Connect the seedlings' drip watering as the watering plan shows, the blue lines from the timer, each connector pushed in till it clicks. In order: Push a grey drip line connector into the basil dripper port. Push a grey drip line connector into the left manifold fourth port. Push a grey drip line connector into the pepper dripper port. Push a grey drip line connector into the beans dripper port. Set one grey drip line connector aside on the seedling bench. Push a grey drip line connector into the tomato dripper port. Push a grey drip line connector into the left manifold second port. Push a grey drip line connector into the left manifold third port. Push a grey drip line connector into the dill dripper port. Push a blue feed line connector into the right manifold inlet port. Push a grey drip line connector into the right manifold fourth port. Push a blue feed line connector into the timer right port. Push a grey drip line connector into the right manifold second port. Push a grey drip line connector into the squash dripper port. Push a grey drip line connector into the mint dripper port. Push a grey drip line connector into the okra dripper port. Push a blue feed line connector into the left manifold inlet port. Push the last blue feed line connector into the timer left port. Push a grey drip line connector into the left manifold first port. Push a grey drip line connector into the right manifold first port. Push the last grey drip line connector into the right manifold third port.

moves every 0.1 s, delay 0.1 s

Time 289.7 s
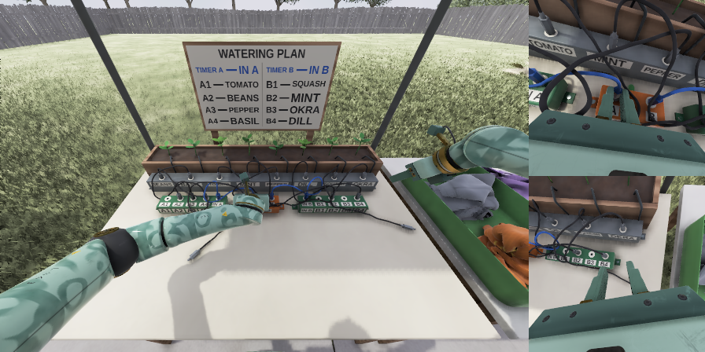C543 R605596352483586547594500534034e634541256 L491628361500564577600500500013e425587289 E500543

L500500499
L500499499
hold
hold
L500499499500500500521
hold
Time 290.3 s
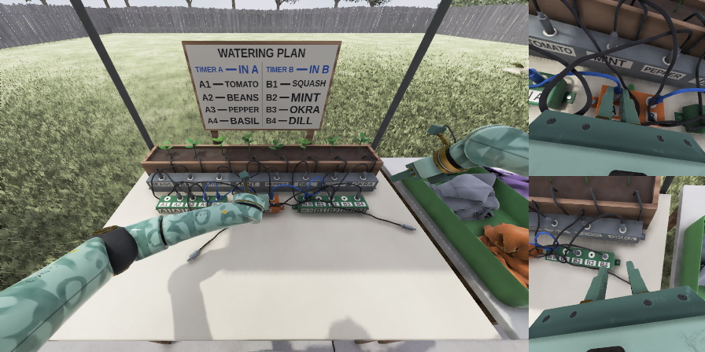C543 R605596352483586547594500534034e634541256 L491628361500565576600500500013e425586289 E500543

hold
L500500500
L500498498
L500493493
L499487486
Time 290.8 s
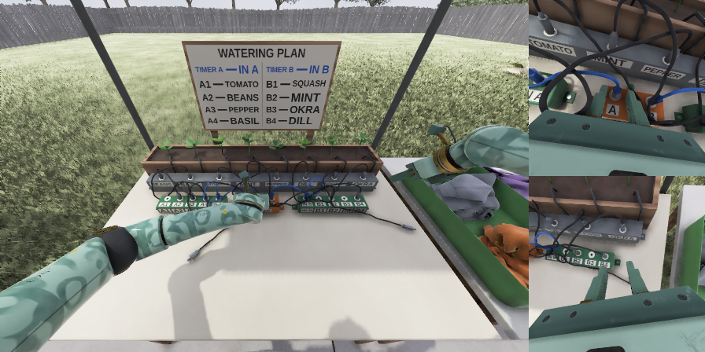C543 R605596352483586547594500534034e634541256 L491627361500565576600500500034e425586289 E500543

L499479480499501500500
L496472473496502500500e486497498
L491465466491505500500e480493499
L484465462485508501500e475488500
L477470461479511502500
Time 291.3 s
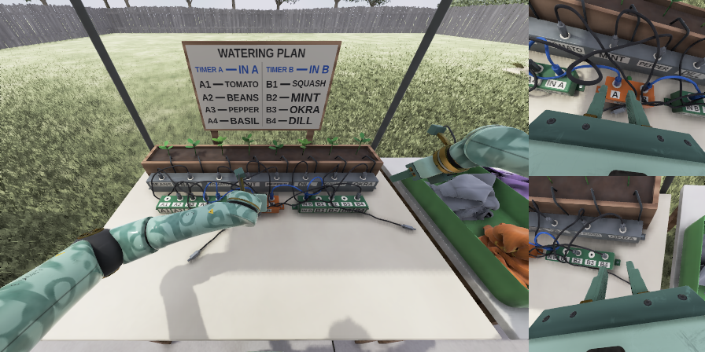C543 R605596352483586547594500534034e634541256 L489616349503570572600500496034e418585288 E500543

L474479464475512504500
L472487468473513505500
L472494472473513506500
L471499474473513507500
L471503476473513509500
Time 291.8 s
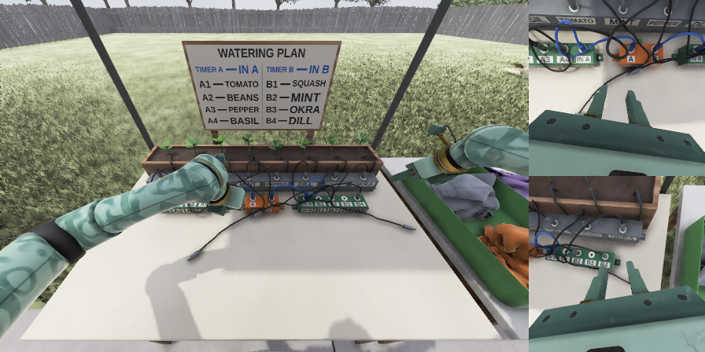C543 R605596352483586547594500534034e634541256 L476606331510593536597500474034e405575288 E500543

L471505477474513510500
L471508479474512511500
L471511480475512512500
L472513482475511514500
L473516483475511515500
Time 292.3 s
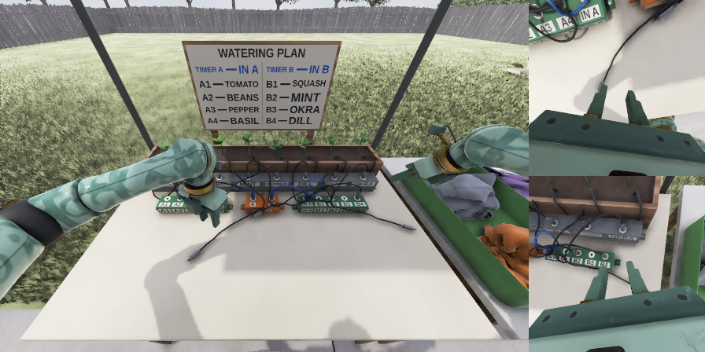C543 R605596352483586547594500534034e634541256 L461610320495599491588500452034e400564291 E500543

L475519485476510515500
L476523487478509515500e519487514
L480524490481507514500e523489515
L485524492484505513500e527495513
L491522494488503511500e526503509
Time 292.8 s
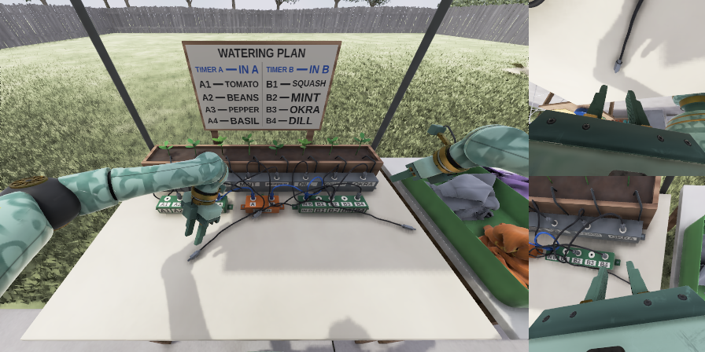C543 R605596352483586547594500534034e634541256 L449621312466583456578500438034e409558297 E500543

L495518497492502508500
L497513498495501505500
L499506499
hold
L500500499500500500500
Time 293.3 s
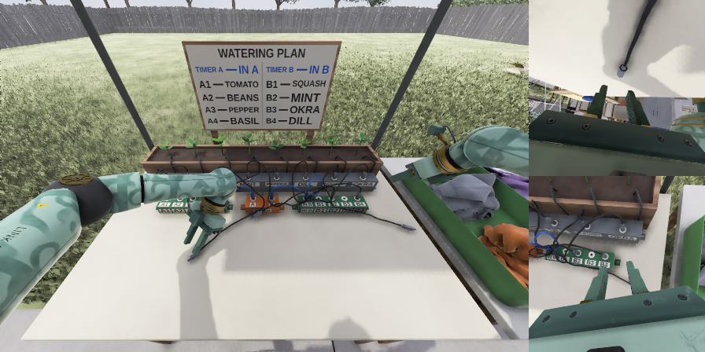C543 R605596352483586547594500534034e634541256 L446629311454571446576500435034e418561300 E500543

hold
hold
hold
L500505500500500499494
L501511499
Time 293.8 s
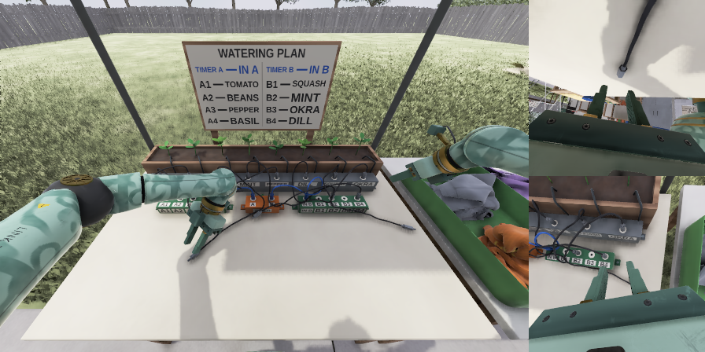C543 R605596352483586547594500534034e634541256 L446630311454571446576500435033e418561300 E500543

L501515499
L501516499
L501514499
L500512499
L500509500
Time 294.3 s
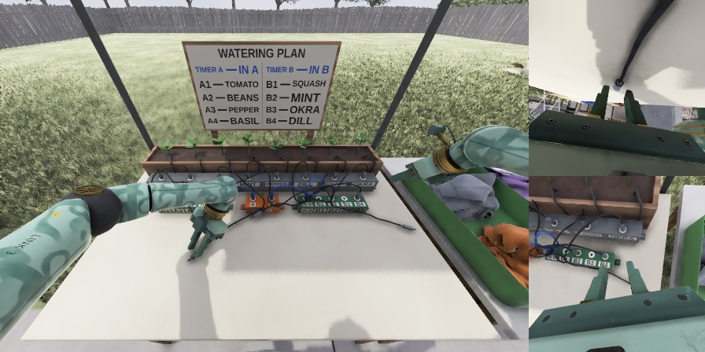C543 R605596352483586547594500534034e634541256 L447637311455571446576500435028e420566299 E500543

L500507500
hold
hold
hold
L500502500500501500472
L500503500500501501500
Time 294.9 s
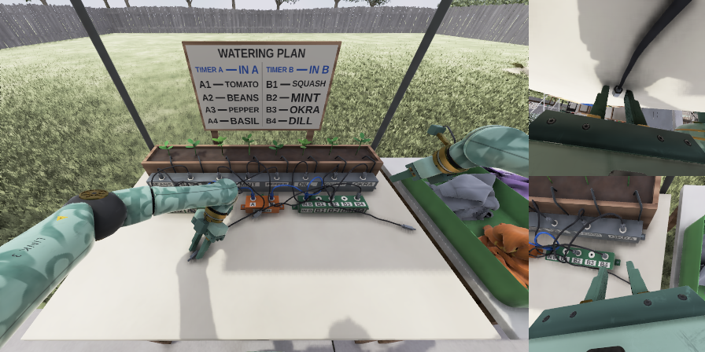C543 R605596352483586547594500534034e634541256 L447640311455571446576500435028e421569298 E500543

hold
hold
hold
L500490500504500497500
L500477501507499494500
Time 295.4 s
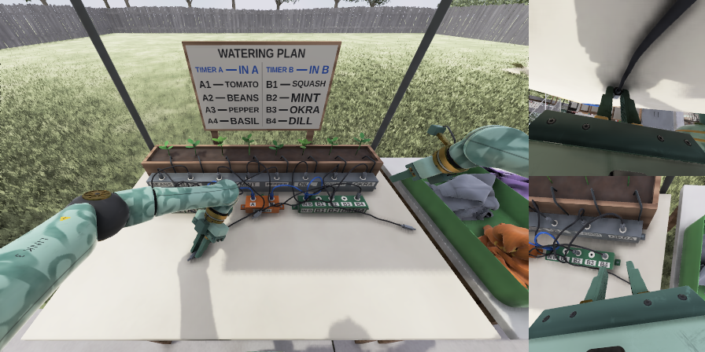C543 R605596352483586547594500534034e634541256 L447640311454570446576500435014e422569298 E500543

L499462503511498490500
L498454506513497488500
L494448511518494485500
L491446515521492484500
L487450518523490483500
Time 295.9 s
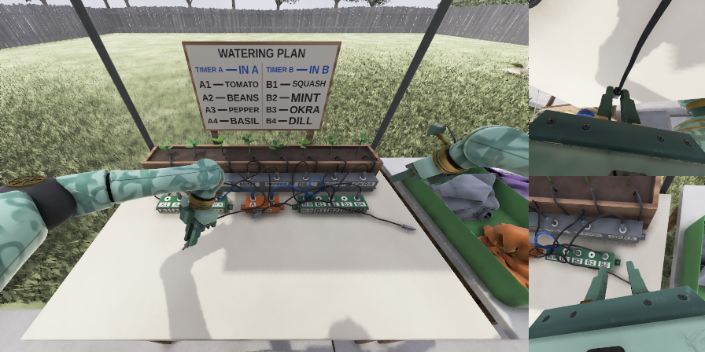C543 R605596352483586547594500534034e634541256 L446622314470588463578501438014e403556295 E500543

L484457521523489484500
L481464524524488485500
L479470526525487487500
L476477528526486488500
L474483530526486489500
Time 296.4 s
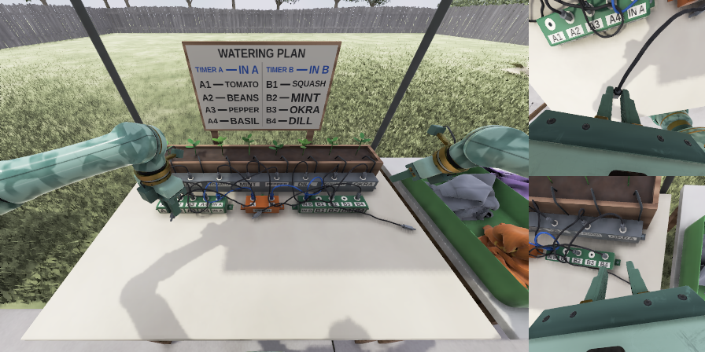C543 R605596352483586547594500534034e634541256 L437600325500600501590500455014e381549278 E500543

L471490533526485491500
L468497534526484493500
L466508537527484494500
L464518538527484496500
L466530535522486498500
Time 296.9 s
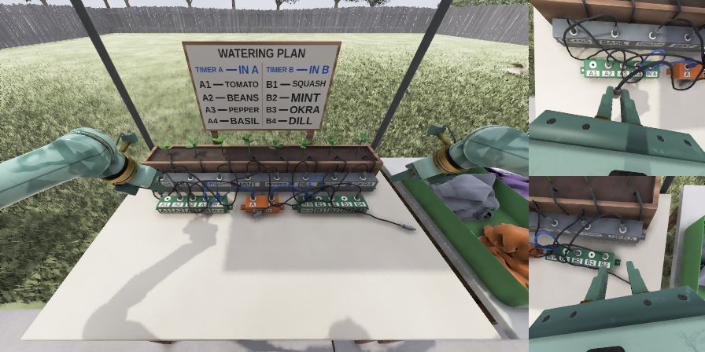C543 R605596352483586547594500534034e634541256 L422597343509588547598500482014e370552261 E500543

L471538531517489499500
L479540523511493499500
L486537516507496500500
L492529510
L496522506501499500500
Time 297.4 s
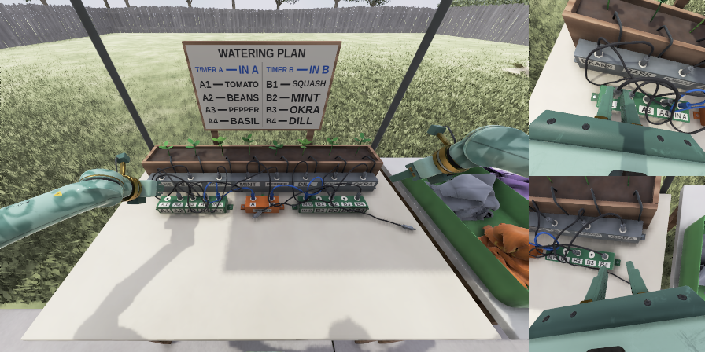C543 R605596352483586547594500534034e634541256 L409614358501572569600500499014e371560258 E500543

L498514502
hold
hold
hold
hold
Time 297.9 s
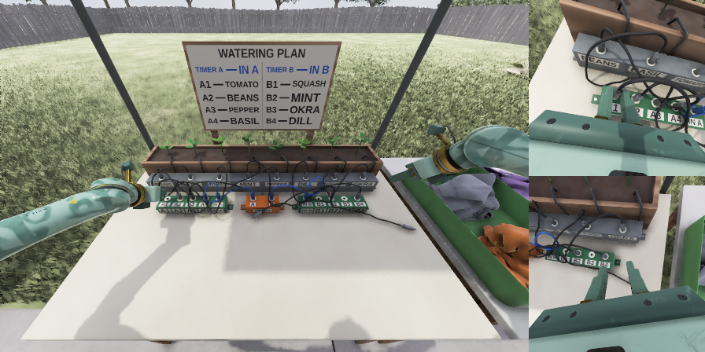C543 R605596352483586547594500534034e634541256 L407620360500571570600500500014e372563259 E500543

L501503504
L501506506
L500508505
L500509503
L500509501
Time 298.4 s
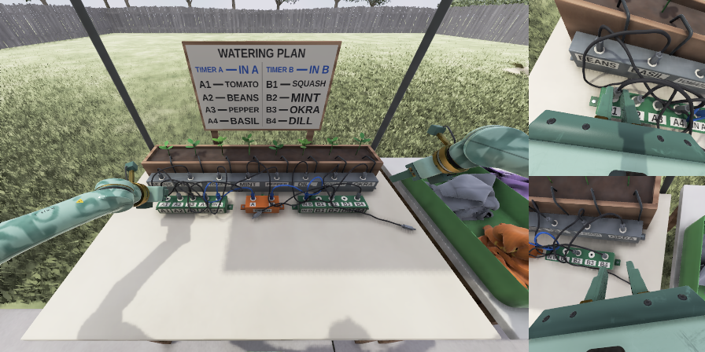C543 R605596352483586547594500534034e634541256 L408623362500571570600500500014e374565261 E500543

L500508500
L500506499
L500505499
L500505499500500500500
hold
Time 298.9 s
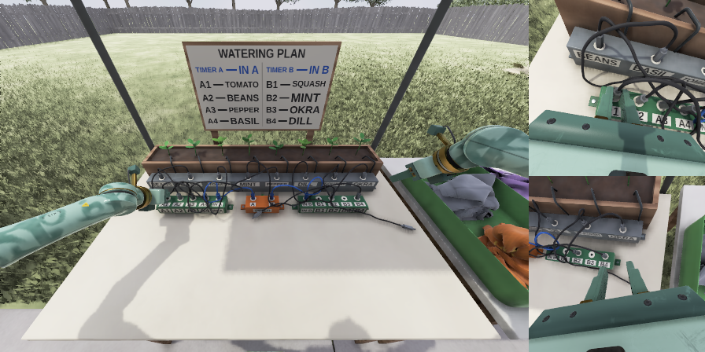C543 R605596352483586547594500534034e634541256 L408626362500571571600500500014e375567261 E500543

hold
L501502500
hold
L501504500
L500509500
L500513499
L500516500
L500516500
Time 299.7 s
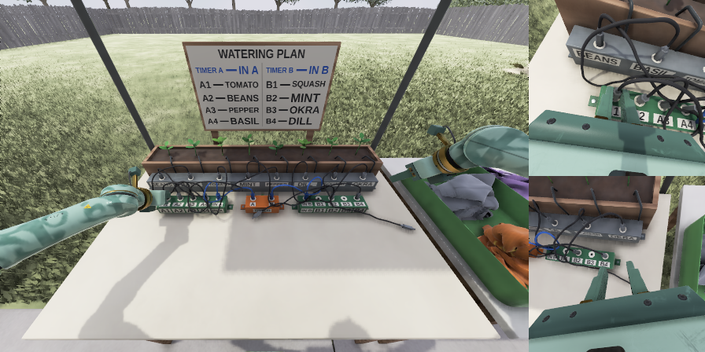C543 R605596352483586547594500534034e634541256 L407628362500570571600500500014e375568262 E500543

hold
L500511499
L501507500
L501504500
L501502500
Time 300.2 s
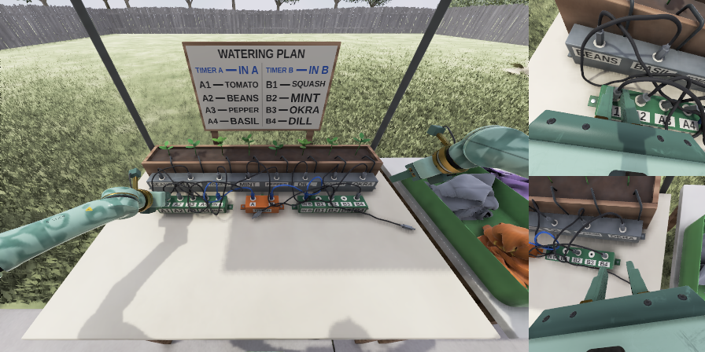C543 R605596352483586547594500534034e634541256 L407628362500570572600500500014e375568261 E500543

L501500500
hold
hold
R490499494499504499496 L501500499500500500520
R477499489497508499500
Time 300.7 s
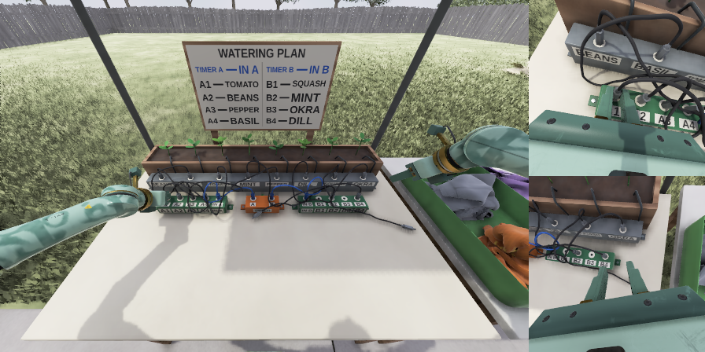C543 R605596352483586547594500534034e634541256 L408628362500571571600500500014e375568261 E500543

R464499484495512499500 L500496496
R456499481493516499500 L499490493
R447499480491519499500e487490529 L499482487
R440500480490522500500 L499475482500501500500
R436501482490524501500 L498466477499502499500
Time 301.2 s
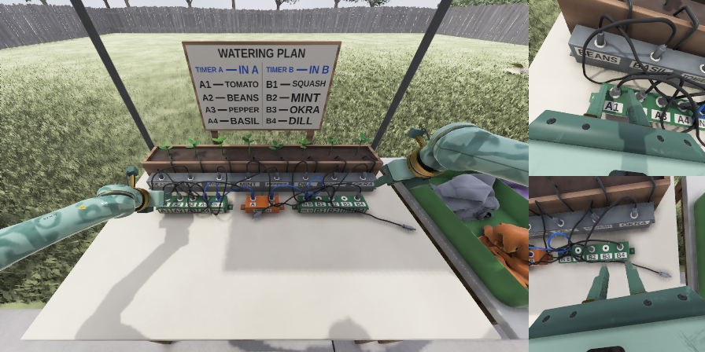C543 R586595344495591541599500511030e632539262 L408624359500571571600500500034e373566259 E500543

R435503484489524502500 L496458476498503499500
R435504487489524502500 L494453478496505500500
R434505490489525503500 L491452482493508501500
R434506494490526504500e443484544 L486457491489513501500
R434508496490525506500 L483465499487516501500
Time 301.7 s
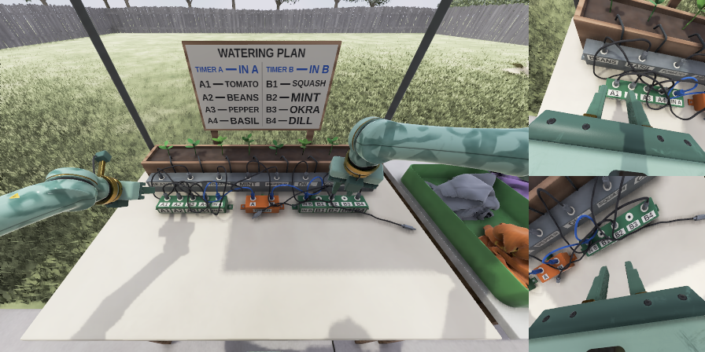C543 R553597336508597522595500468030e611532288 L405603348504574567600500493034e366552249 E500543

R434511499491525507500 L484479506488516502500
R435515502491525507500 L488492510490514502500
R436518506492525508500 L492503511493510501500
R437522509493525509500 L495508509496506501500
R442527511495524509500 L498506504
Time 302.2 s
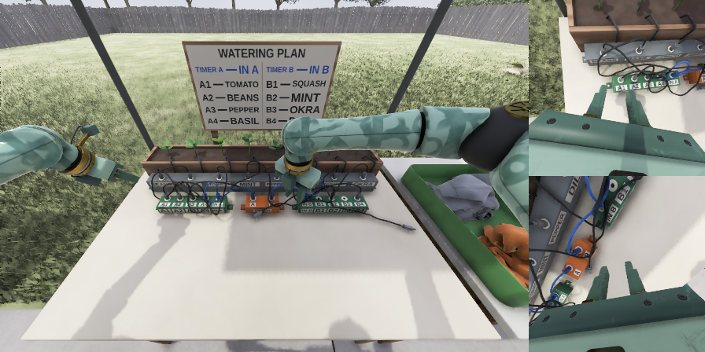C543 R519604336504600502571499429030e581531303 L398594351517586549595500468034e367549254 E500543

R451531513496520509500 L500502501
R464533513497515508500
R475533512499511506500
R487528510500507504500
R494521507501504502500
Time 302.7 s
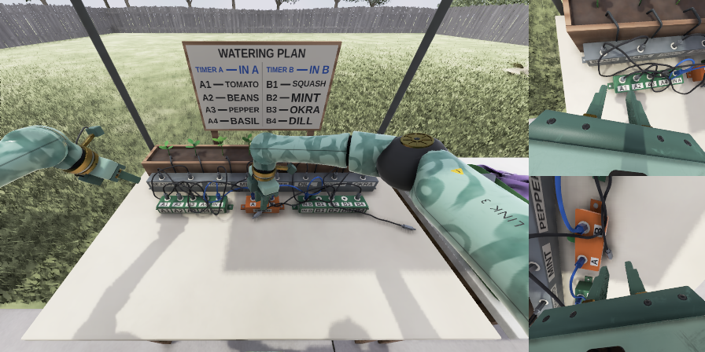C543 R495619341491599494544498410030e559545306 L398596352517586547594500466034e368550256 E500543

R499512504501502501500
hold
hold
hold
hold
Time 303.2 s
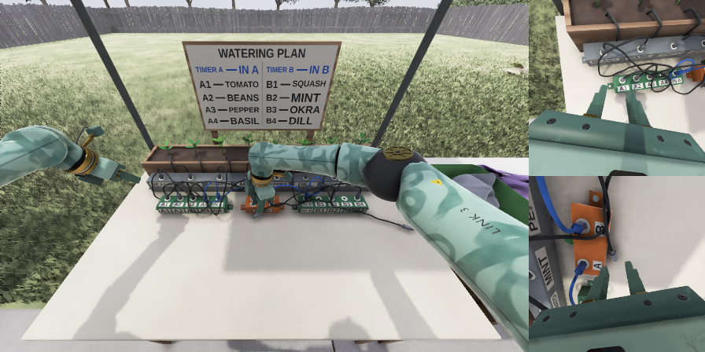C543 R493625343489599495541499409030e556550305 L398596352517586547594500466034e368550256 E500543

R500506501501500500494
R500512501
R501514501501499499500
R501511501
R501507500
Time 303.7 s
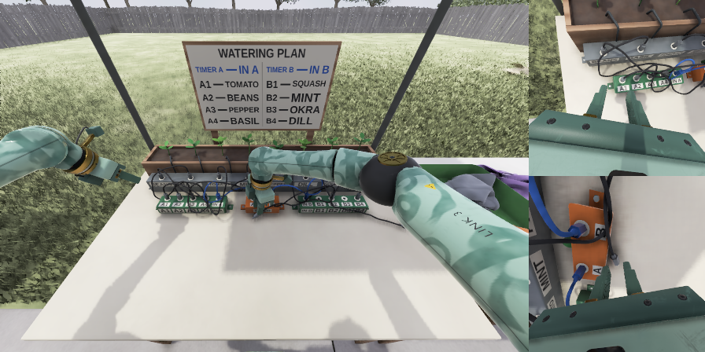C543 R493630344490599496542500409024e555552305 L397596352517586547594500466034e368550256 E500543

hold
hold
hold
R500501500
R500503500
R499505500
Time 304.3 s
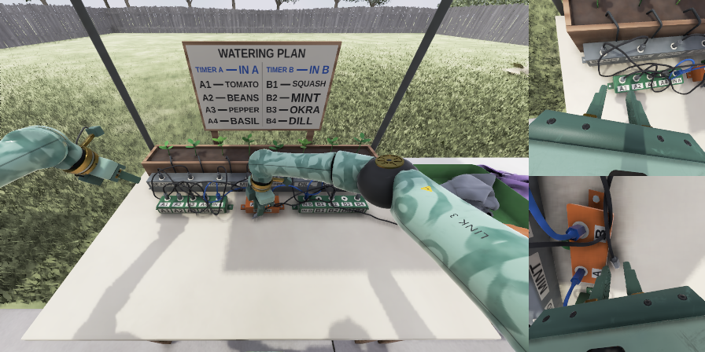C543 R493632344490599496542500409024e555553305 L397596352517586547594500466034e368550256 E500543

R499505500
R500499499
hold
R500500500
hold
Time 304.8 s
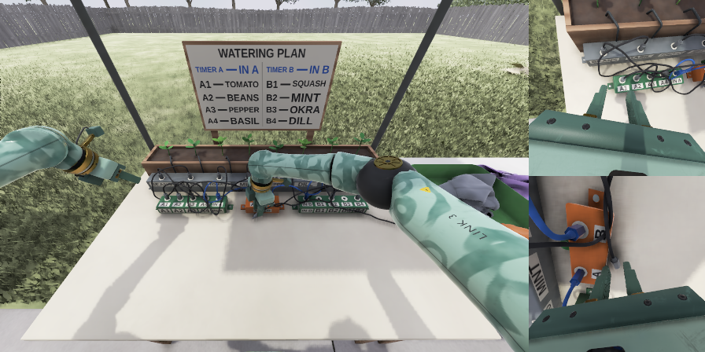C543 R493632344490599496542500409024e554554304 L398596352517586547594500466034e368550256 E500543

hold
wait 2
R498499499
R496498498499500499500
R495498497
R495499497
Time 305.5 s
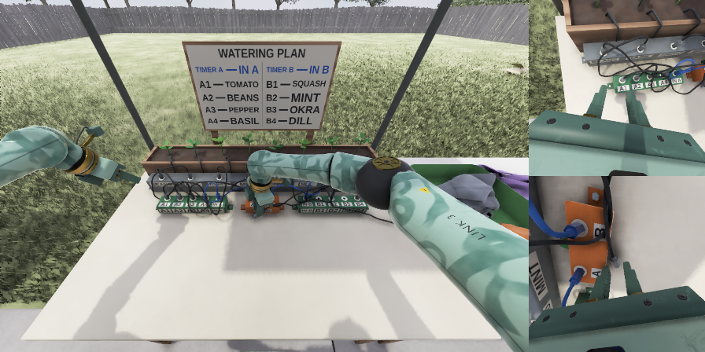C543 R492632343491599495542500409024e553554305 L397596352517586547594500466034e368550256 E500543

R496501497500499500500
R496502497
R496503497
R498505498
R500506499
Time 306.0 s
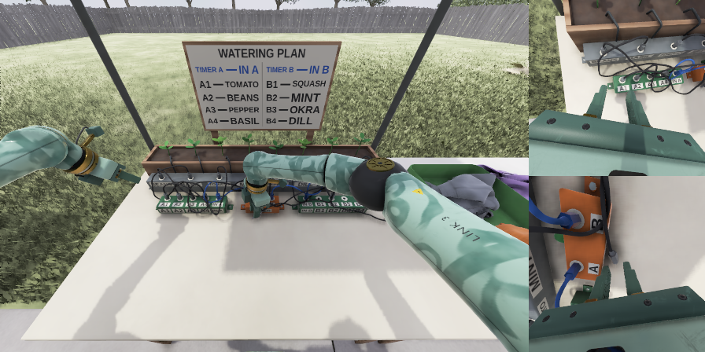C543 R490633342491599495542499409024e551555304 L397596352517586547594500466034e368550256 E500543

R500505500
R500505500
R501505499
R502505498
R503503496
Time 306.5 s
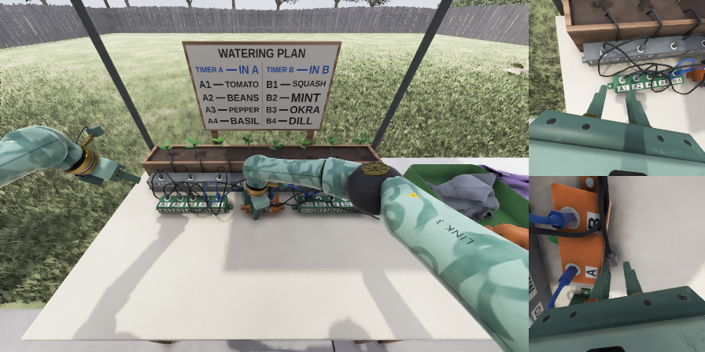C543 R490636342491599495542499409024e550557304 L398596352517586547594500466034e368550256 E500543

R503502495
R504500496
R505500497
R506500498
R506501500
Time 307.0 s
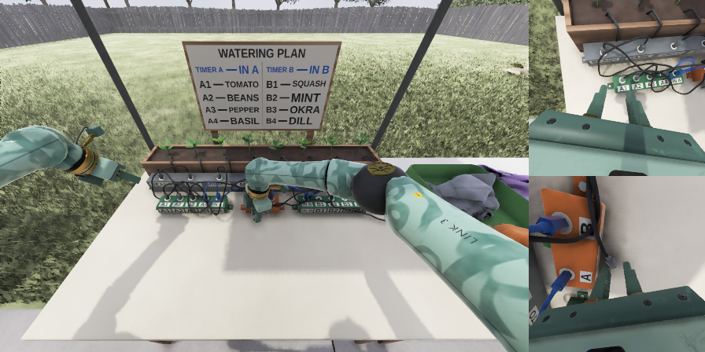C543 R492637340491599495542499409024e553557304 L398596352517586547594500466034e368550256 E500543

R506500500
R504500500
hold
hold
hold
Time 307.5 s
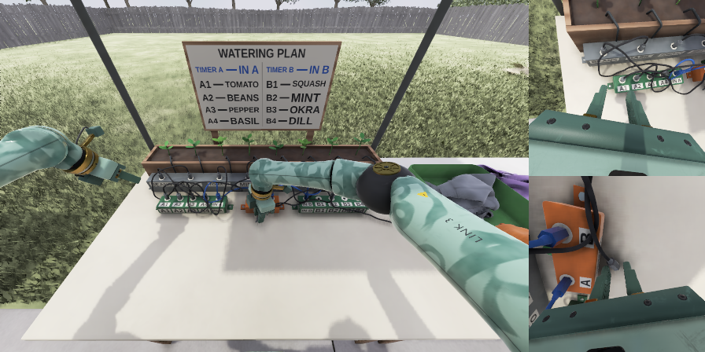C543 R494637340491599495542499409024e555557304 L397596352517586547594500466034e368550256 E500543

R501501500500500500496
R502502501501500501500
R503503502
R503503502
hold
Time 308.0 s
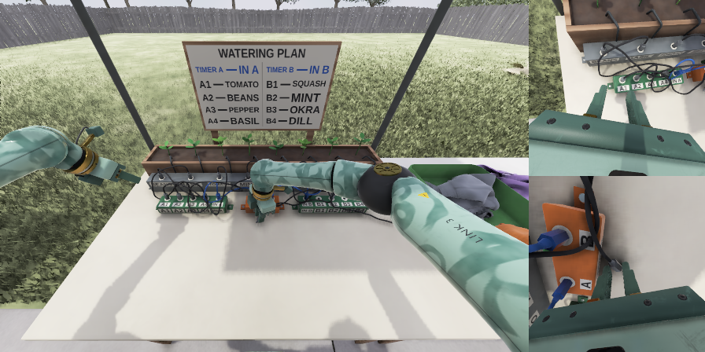C543 R494638341490599496542500409020e556557304 L398596352517586547594500466034e368550256 E500543

hold
hold
hold
hold
hold
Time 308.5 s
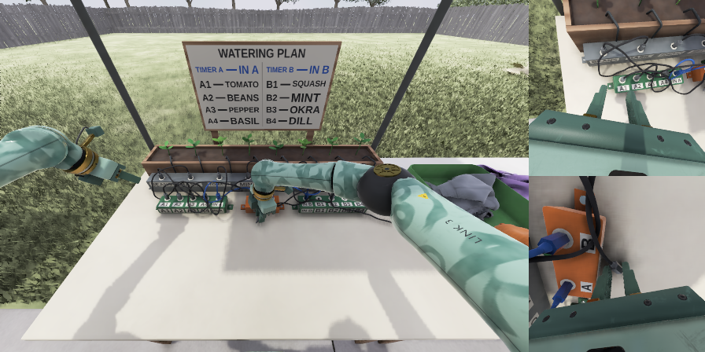C543 R495639341490599496542500409020e556558304 L397596352517586547594500466034e368550256 E500543

R500500500500500499480
R500501500
hold
R500499499
R502490499500500499500
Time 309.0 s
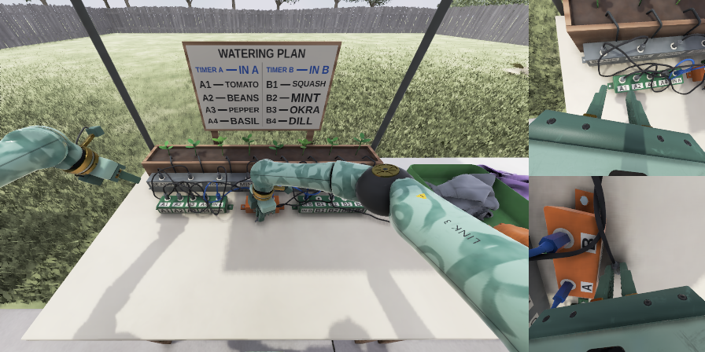C543 R495639341491600496542500409013e555558304 L397596352517586547594500466034e368550256 E500543

R505477500501498497500
R512464502504495493500
R519457502506490490500
R530457504508485486500
R538460505509481484500e518462502
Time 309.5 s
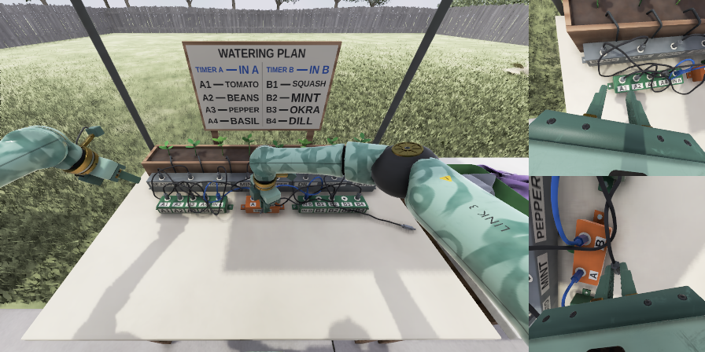C543 R501624342502600503552501414013e559548306 L398596352517586547594500466034e368550256 E500543

R543467507511479484500e521465500
R543473507512478484500e526472497
R542479508514478486500
R542484509515478487500
R542489510516478488500
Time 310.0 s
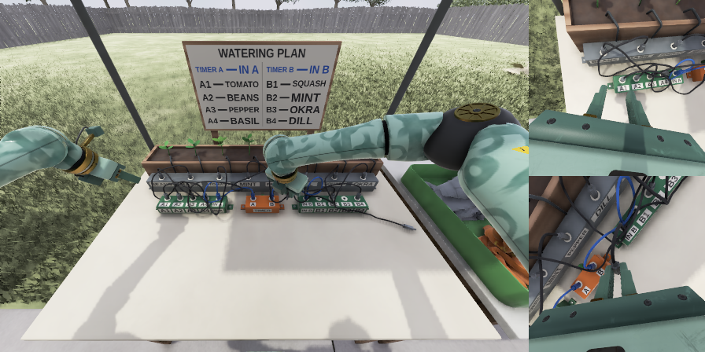C543 R522609347521593530581501441013e573532305 L398596352517586547594500466034e368550256 E500543

R541493510516478490500
R540497511517477492500
R539503511518477493500
R536511511518478495500
R532518512516480497500
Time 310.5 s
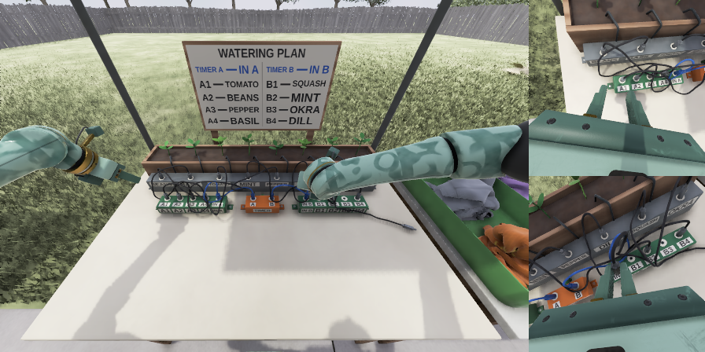C543 R543608353514575565598500478013e595532298 L397596352517586547594500466034e368550256 E500543

R525525511513484498500e527523483
R518529509509489499500e518526487
R509525507505494500500e510527491
R505520505502497500500
R502511503501499500500
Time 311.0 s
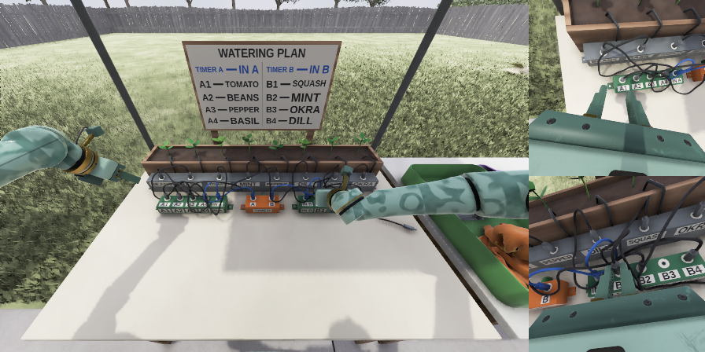C543 R553620358500563578600500499013e609545290 L397596352517586547594500466034e368550256 E500543

R501505501
hold
hold
hold
hold
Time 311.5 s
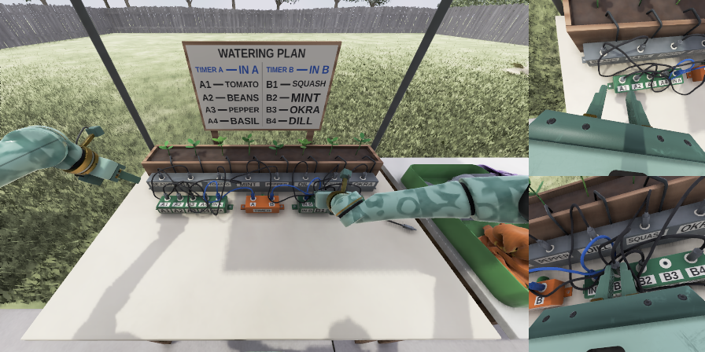C543 R553623359500562578600500500013e609548290 L397596352517586547594500466034e368550256 E500543

hold
hold
hold
R502500495501500500500
R504500492502500500500
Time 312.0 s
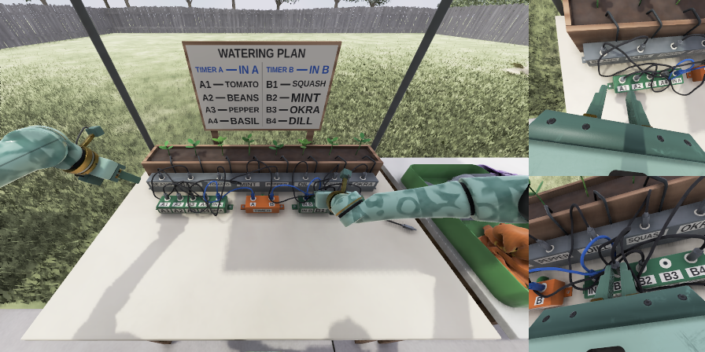C543 R553622359500562578600500500013e609548290 L398596352517586547594500466034e368550256 E500543

R504502491503500500500
R502505494
R500508497502500500500
R499508501
R498505504
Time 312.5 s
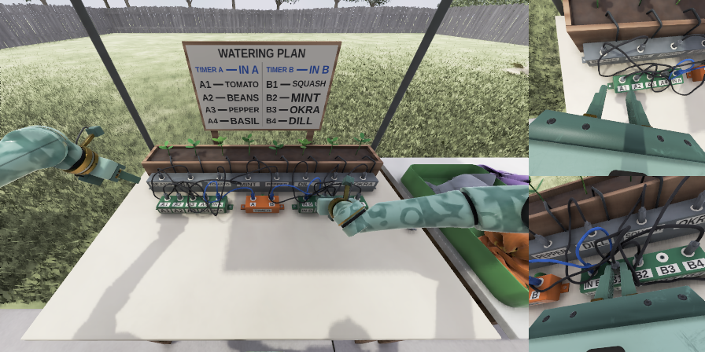C543 R554625356500559581600500500013e610551288 L398596352517586547594500466034e368550256 E500543

R496502506
R496500508
R497499509
R498499507
R499499504
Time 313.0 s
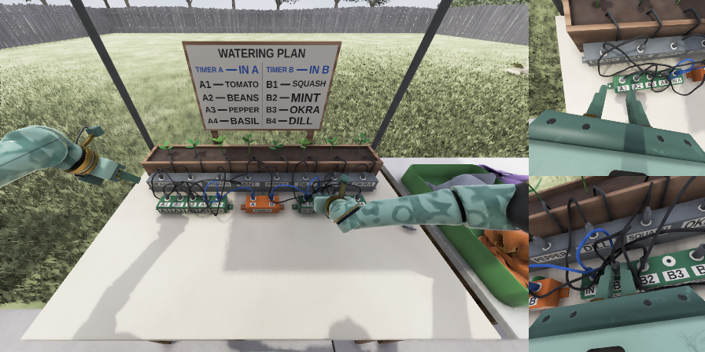C543 R552626359500559581600500500013e608552290 L397596352517586547594500466034e368550256 E500543

R499500502
hold
R500500500
hold
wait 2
R503500504e498496502
